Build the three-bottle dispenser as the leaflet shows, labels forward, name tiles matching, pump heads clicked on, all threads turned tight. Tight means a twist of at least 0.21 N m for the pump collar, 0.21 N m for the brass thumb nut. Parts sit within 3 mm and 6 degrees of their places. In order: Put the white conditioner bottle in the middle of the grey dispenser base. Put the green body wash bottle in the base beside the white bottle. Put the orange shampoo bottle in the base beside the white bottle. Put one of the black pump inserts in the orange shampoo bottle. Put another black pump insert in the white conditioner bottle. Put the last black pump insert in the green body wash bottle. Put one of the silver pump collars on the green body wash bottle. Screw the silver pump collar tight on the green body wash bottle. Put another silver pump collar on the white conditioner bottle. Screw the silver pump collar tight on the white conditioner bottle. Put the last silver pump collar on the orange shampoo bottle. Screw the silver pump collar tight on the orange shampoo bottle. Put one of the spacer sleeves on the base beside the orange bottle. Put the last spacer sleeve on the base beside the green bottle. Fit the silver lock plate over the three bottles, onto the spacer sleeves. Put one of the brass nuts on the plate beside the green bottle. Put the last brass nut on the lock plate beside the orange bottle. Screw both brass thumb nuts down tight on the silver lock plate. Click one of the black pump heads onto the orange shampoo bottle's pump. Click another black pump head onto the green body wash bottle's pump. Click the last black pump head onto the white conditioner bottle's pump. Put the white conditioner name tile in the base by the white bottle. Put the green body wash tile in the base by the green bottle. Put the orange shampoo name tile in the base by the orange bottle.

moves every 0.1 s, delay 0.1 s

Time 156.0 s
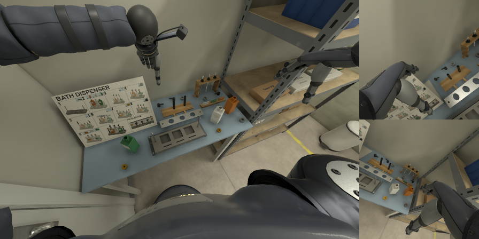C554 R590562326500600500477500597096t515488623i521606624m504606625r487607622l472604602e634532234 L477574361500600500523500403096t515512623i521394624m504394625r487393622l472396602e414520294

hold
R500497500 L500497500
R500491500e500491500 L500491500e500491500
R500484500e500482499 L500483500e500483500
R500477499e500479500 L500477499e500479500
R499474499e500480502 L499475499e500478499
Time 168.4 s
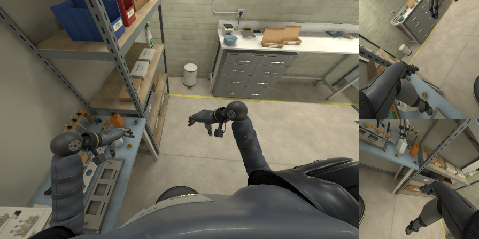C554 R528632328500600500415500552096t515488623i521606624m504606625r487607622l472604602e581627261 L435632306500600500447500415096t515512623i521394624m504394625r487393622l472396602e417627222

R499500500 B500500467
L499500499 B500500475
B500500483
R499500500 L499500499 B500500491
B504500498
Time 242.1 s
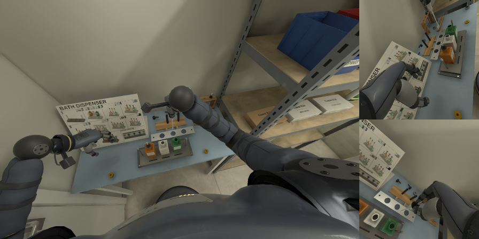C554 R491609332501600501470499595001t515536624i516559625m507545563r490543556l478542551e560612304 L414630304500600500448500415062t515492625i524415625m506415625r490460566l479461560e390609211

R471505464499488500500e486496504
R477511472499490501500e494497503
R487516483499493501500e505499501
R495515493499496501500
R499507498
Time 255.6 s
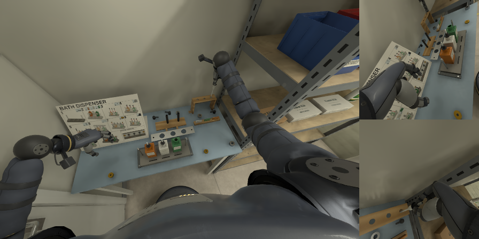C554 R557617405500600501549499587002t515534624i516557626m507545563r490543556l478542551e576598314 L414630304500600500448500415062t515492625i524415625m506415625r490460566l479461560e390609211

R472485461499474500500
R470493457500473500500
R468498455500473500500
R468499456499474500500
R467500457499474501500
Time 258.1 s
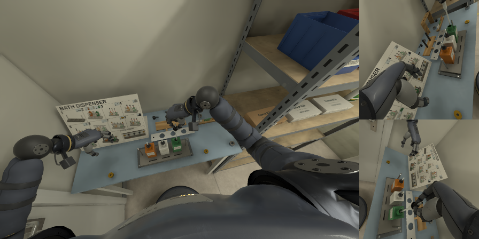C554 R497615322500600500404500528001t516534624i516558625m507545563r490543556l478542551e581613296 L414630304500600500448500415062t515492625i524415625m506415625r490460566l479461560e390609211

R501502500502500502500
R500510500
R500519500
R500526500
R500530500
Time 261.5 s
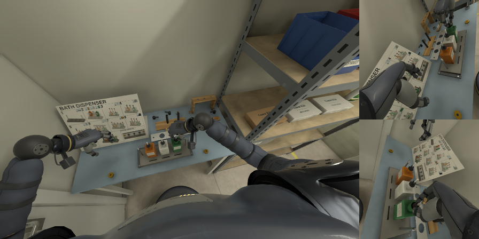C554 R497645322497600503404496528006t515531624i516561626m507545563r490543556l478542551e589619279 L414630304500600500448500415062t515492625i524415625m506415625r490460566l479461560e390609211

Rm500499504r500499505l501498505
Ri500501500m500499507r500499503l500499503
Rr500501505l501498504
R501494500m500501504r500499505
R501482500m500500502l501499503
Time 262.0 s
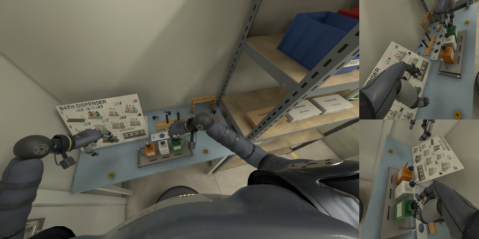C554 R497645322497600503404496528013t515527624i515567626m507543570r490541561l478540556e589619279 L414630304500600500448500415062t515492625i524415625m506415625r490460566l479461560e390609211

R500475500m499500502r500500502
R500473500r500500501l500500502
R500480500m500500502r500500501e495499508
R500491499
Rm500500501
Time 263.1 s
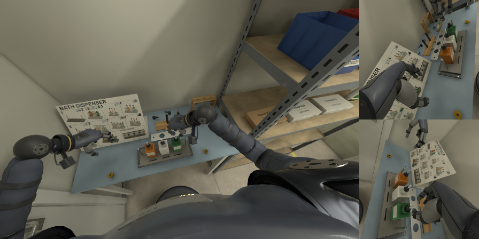C554 R497633322497600503404496528021t515523625i515574627m506543581r490540566l479539560e587618284 L414630304500600500448500415062t515492625i524415625m506415625r490460566l479461560e390609211

Rt501469497i506526497m500558538
Ri506516496m501544517
Rt500491498i504507498m502525502
Rm501511499
hold
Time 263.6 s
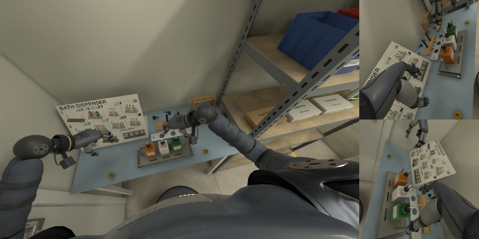C554 R497633322497600503404496528096t515488623i523603625m506602625r490540566l479539560e587618284 L414630304500600500448500415062t515492625i524415625m506415625r490460566l479461560e390609211

R508501501500504500500t500508501i500493500m500488500
R522503502500512500500t500512501i500489500m500487500
R535505503499519500500t500513501i500489500m500488500
R544506504499524500500t500513500i500490499m500488500
R549506504500527500500t500513500i500488500m500488500
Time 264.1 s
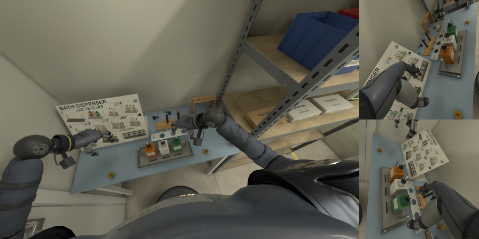C554 R508635323498600503412497548077t515500624i524592625m506592625r490540566l479539560e594617278 L414630304500600500448500415062t515492625i524415625m506415625r490460566l479461560e390609211

R550507504500528499500t500513500i500488500m500488500e526493460
R550507504499528499500t500505500i500498500m500499500e521493460
R550507504499528499500t501518498i500492499m500492498r500500498l500500498e517492461
R551507505500528499500t500503500i500496500m500496500r499500500l501500500e513493462
R551508505500528499500t500499500i500499500m500499500r500500501
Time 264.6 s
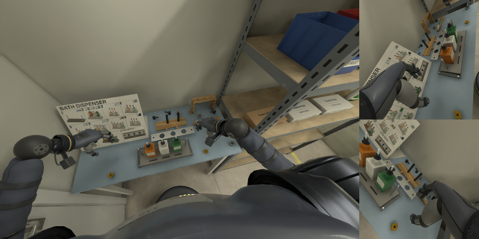C554 R536639325499600502449498586045t515519624i523579625m506579624r490540565l478539559e608613256 L414631304500600500448500415062t515492625i524415625m506415625r490460566l479461560e390609211

R551508505499528499500t501513498i499492499m500493499r500500499l500500499
R551508505499529499500t500499500i500499500m500500501r500500501l500501500
R551508505499529499500l500501500
R551508504499528500500m500503501r500500501l500500501
R550511504500528500500
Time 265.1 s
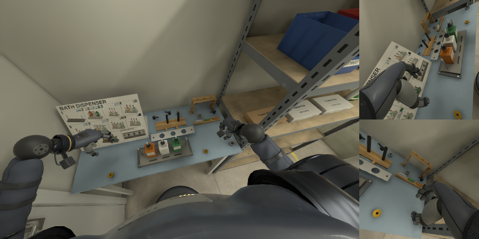C554 R564642328500600501500499600041t515519624i523576625m506576626r490540566l479540559e609611239 L414630304500600500448500415062t515492625i524415625m506415625r490460566l479461560e390609211

R549518504500529499500
R541527504499529500500
R530538503499529500500
R519543502499527500500
R508543501500524500500e465520502
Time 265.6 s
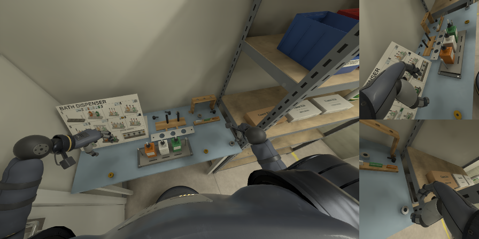C554 R586657330500600500552500586044t515517624i523576625m506577625r490540566l478539560e598618231 L414630304500600500448500415062t515492625i524415625m506415625r490460566l479461560e390609211

R501538501500519500500e470516504
R498531500500513500500e476512504
R498521500500508500500e485507502
hold
R499502500
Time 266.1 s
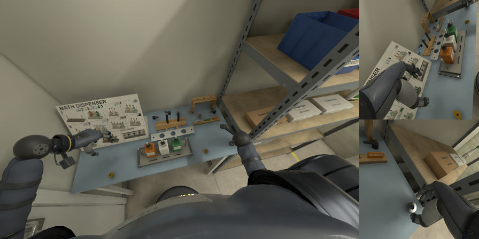C554 R587672330500600500573500569044t515517624i523576625m506577625r490540566l478539560e584625233 L414630304500600500448500415062t515492625i524415625m506415625r490460566l479461560e390609211

hold
hold
R500509499
R500518499
R500519500
R500515500500500499500
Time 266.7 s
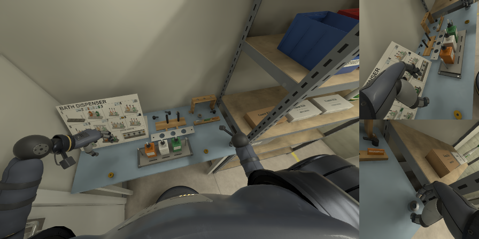C554 R587677330500600500573500569044t515517624i523576625m506577625r490540566l478539560e583625232 L414630304500600500448500415062t515492625i524415625m506415625r490460566l479461560e390609211

R500508500
hold
hold
Rt500504500i500496500m500496500
Rt500512500i500489500m500488500
Ri500489500m500488500
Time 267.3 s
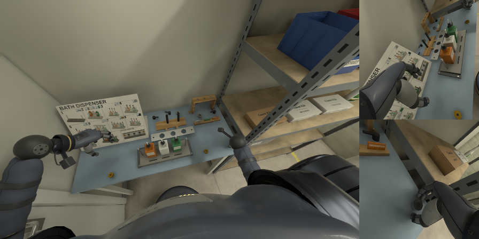C554 R587680330500600500573500569043t515518624i523576625m506576625r490540566l478539560e582626233 L414630304500600500448500415062t515492625i524415625m506415625r490460566l479461560e390609211

Rt500511500i500489500m500488500
Rt500499500i501500500m500499500
Rt501511497i499495499m500495498r500500499l501500499
Rt503525492i498490497m500490495r500500497l501500497
Rt504533487i497484495m499485493
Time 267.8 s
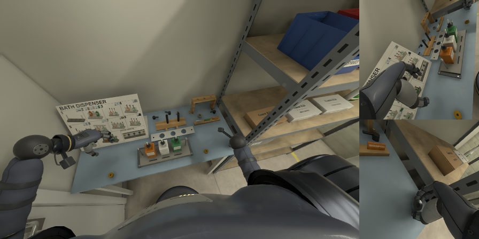C554 R587680330501600500573500569026t515525624i524567626m506566626r490540566l479539560e582626233 L414630304500600500448500415062t515492625i524415625m506415625r490460566l479461560e390609211

Rr500500497
Rt503532487i498482494m499483493r500500497l501500497
hold
Ri498481494r500500497
Rr500500497l500500498
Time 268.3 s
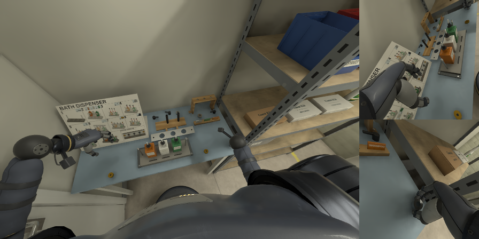C554 R587680330501600500573500569022t515528624i525566626m505565625r490540561l479539555e582626233 L414630304500600500448500415062t515492625i524415625m506415625r490460566l479461560e390609211

R500498500500499500500
R501488500500491500500
R500476500500483500500r500501498l500501498
R498471499500476500500
R495471499500472501500e546473496
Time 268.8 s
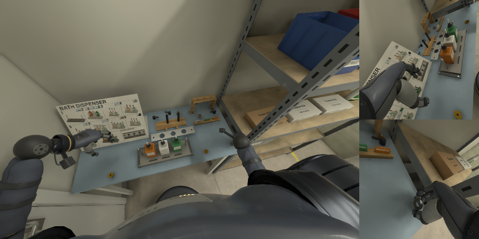C554 R587675330501600500563500578022t515528624i525566626m505565625r490540558l479540553e588623231 L414630304500600500448500415062t515492625i524415625m506415625r490460566l479461560e390609211

R492472499500471501500r499501499l500501499e547469500
R488473499500471500500e544468504
R483476499500471500500e540468509
R480479499499471501500r500502499l500501500e536467513
R477482498499471501500e532468517
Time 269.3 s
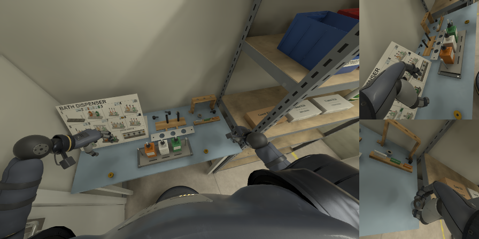C554 R581660329501600500513500599022t515528624i525566626m505565625r490541557l478541551e612607232 L414630304500600500448500415062t515492625i524415625m506415625r490460566l479461560e390609211

R475485498500471501500e530468522
R474488498500471501500
R473490498500471500500
R472491498500471500500
R472491498500471501500
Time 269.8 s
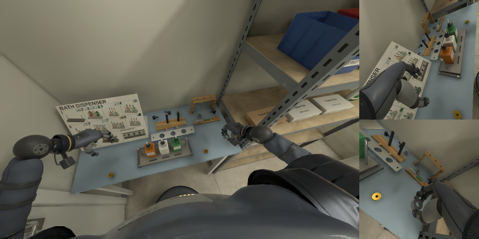C554 R567652328501600500459500591022t515528624i525566626m505565625r490543556l478542551e627590245 L414630304500600500448500415062t515492625i524415625m506415625r490460566l479461560e390609211

R472491498499471501500
R473491499499471501500t504532487i496481493
R473490499500471501500e497494530
R472490499500471501500
R472491498500471501500
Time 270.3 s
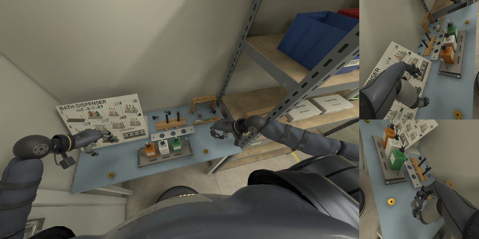C554 R552647326501600500417501555022t515528624i525566626m505565625r490543556l478542551e631578265 L414630304500600500448500415062t515492625i524415625m506415625r490460566l479461560e390609211

R472491498500471501500
R472491498500471500500
R472491498500471500500
R472490498500471500500
R472490498500471500500
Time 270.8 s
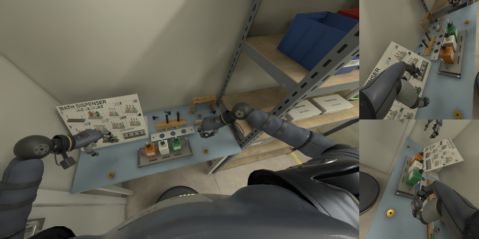C554 R536643325501600500400501503022t515528624i525566625m505565625r490543556l478542551e621591278 L414631304500600500448500415062t515492625i524415625m506415625r490460566l479461560e390609211

R472491498499471500500
R472491498499471500500
R472491498500472501500
R472491498500472500500
R472490497500471500500
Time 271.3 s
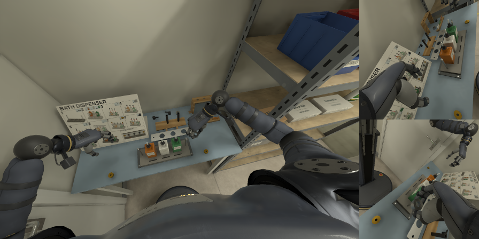C554 R521638324500600500414500449022t515528624i525566625m505565625r490543556l478542551e603600295 L414631304500600500448500415062t515492625i524415625m506415625r490460566l479461560e390609211

R472490497500471500500
R472492498500472500500
R471493498500472500500e458494528
R471495497500471500500e461483531
R473500497500472500500e465475530
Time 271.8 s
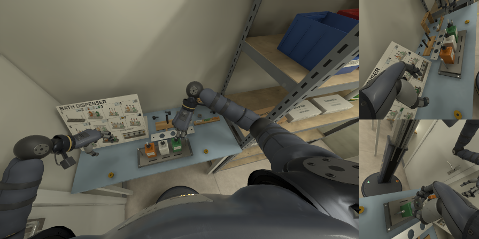C554 R505633323500600500454500411022t515528624i525566625m505565625r490543556l478542551e581600311 L414630304500600500448500415062t515492625i524415625m506415625r490460566l479461560e390609211

R481513499500478500500e473481519
R489524499500485500500e481495507
R496528499500493500500
R500525500500498500500
R501514500
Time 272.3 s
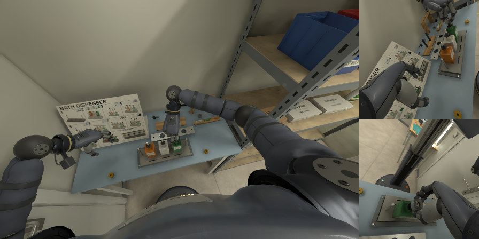C554 R496641322501600500488500401022t515528624i525566625m505565625r490543556l478542551e568594319 L414630304500600500448500415062t515492625i524415625m506415625r490460566l479461560e390609211

R500504500
R500500500t505532487i496480492
hold
hold
R501500500499500500500
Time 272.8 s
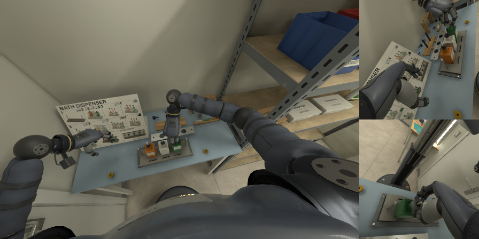C554 R496645322500600500488500401022t516528624i523566625m505564625r490543556l478542551e567595318 L414630304500600500448500415062t515492625i524415625m506415625r490460566l479461560e390609211

R500501500498500500500t503532487i497480493m501486494
R500503500498500500500
R500503500
R500504500
R500504500
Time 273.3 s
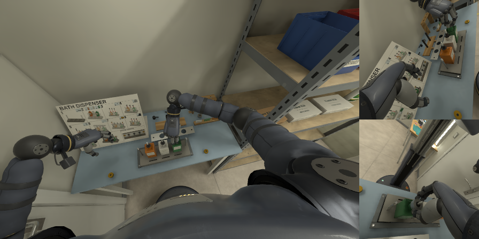C554 R496646322501600497488498401022t516528624i523566625m506564625r490543556l478542551e566595318 L414630304500600500448500415062t515492625i524415625m506415625r490460566l479461560e390609211

R500504500
R500504500
hold
hold
R500500500t502532487i498480493
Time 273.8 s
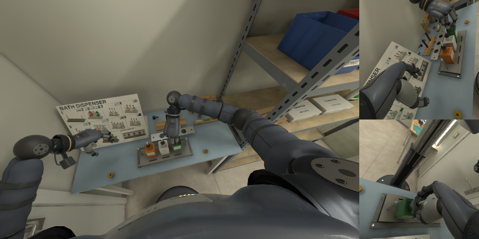C554 R496647322500600498488498401022t516528624i523566625m506565625r490543556l478542551e566596318 L414630304500600500448500415062t515492625i524415625m506415625r490460566l479461560e390609211

hold
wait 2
R501501500502522500500t500520494i498488497m500491497
R501501500503544500500t500503499i500498499m500498499
R502501500502551500500t501500500i499500500m500499500
R502501500500552500500i499500500m500499500
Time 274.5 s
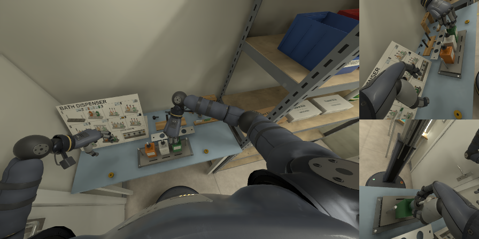C554 R497647322500600500457500410024t515527624i524566626m506565626r490543556l478542551e575598314 L414630304500600500448500415062t515492625i524415625m506415625r490460566l479461560e390609211

R502501501500552501500i500499500m500499500
R501501501500552501500t500507499i500497499m500497499r500497510l501497508
R500500499500552500500t501513497i500493498m500494497r500498507l501498506
R500500499500552500500t502519495i499490497m500492496r500499503l501499502
R501500499501551501500r500500497
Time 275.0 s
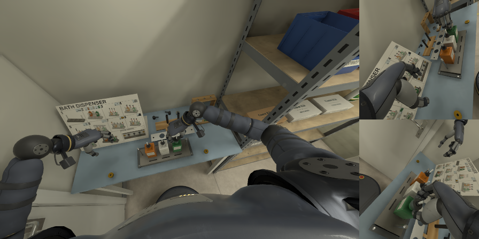C554 R497648322501600500401501485024t514527624i524568625m506565625r490540563l479539557e593603300 L414630304500600500448500415062t515492625i524415625m506415625r490460566l479461560e390609211

R500499499501552501500m499493498r500500497
R500499499501552500500r500500497l500501498
R499499499501552500500t504517496l500501498
R499500500501552500500
R500500500501549500500t503512497i498492498m500496498r500500499l500500499
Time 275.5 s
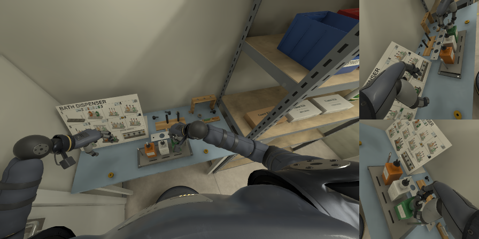C554 R497648322500600499432500573022t514528624i525567625m506563625r490541559l479541553e590616284 L414630304500600500448500415062t515492625i524415625m506415625r490460566l479461560e390609211

R500499500500531500500t501504499i499497499m500499499l500500501
Rt499499500i500501500m500501500r500500501
Rt499498500i500502500m500502500
R500500501501496499500t500497500i500503500m500503500
R500500501501478499500t500496500i500504500m500504500
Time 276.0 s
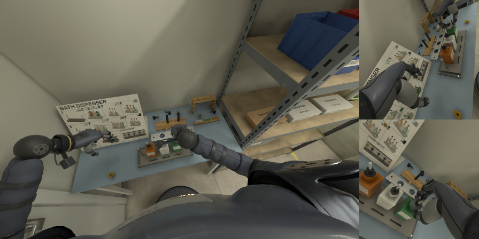C554 R497648322499600499472500596026t513526624i525569626m505565625r490541559l478541554e578625276 L414630304500600500448500415062t515492625i524415625m506415625r490460566l479461560e390609211

R499500500500458500500t501495500i500504500m500507500r500500502l501499502
R500500500499450500500l501498503
R501500501499449500500t501498500i499501500m501504500l500499504
R500499501499449501500m501502500r500500502l500499504
R499499500499449501500r500500502l500500502
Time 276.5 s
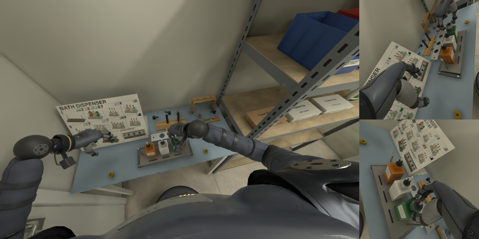C554 R497648322501600500416501554037t514521624i524574625m506572625r490541561l479539556e593612288 L414630304500600500448500415062t515492625i524415625m506415625r490460566l479461560e390609211

R499499500500449501500r500500502l500500502
R499499500499449501500r500500502
R499499500499448501500r500500502
R499499500499448501500r500500502l501500500
R499499499499448500500r500500502
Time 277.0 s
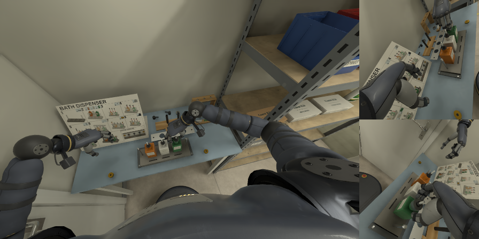C554 R496648322501600501408501461038t514520624i524574625m506573625r490540564l478539560e590599306 L414630304500600500448500415062t515492625i524415625m506415625r490460566l479461560e390609211

R499499498499448500500t501504500i500495500m500496500
R499500498499449500500t501505500
R500500499500452500500i500495500m500496500
R500499500500469500500t500504500i500495500m500496500
R500499500499492499500t500504500i500496500m500496500
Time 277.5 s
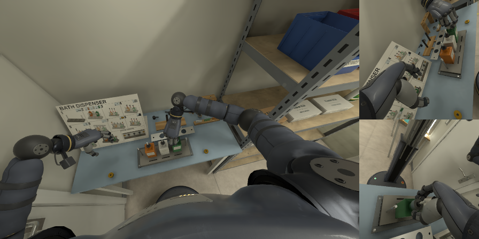C554 R496648322499600501478500402029t515524624i524569626m506569625r490540566l479539559e570595317 L414630304500600500448500415062t515492625i524415625m506415625r490460566l479461560e390609211

R501500500500520499500t500502500i500498500m500499500
R501500500500541500500t500508498i499496499m500498499r500500498l500500499
R502501500500550500500t501515496i499494498m500495498r500500497l500500497
R501500500500552500500t502517495i499493497m499493497
R500500500500552500500t503517495i499491497m499491497r500500497
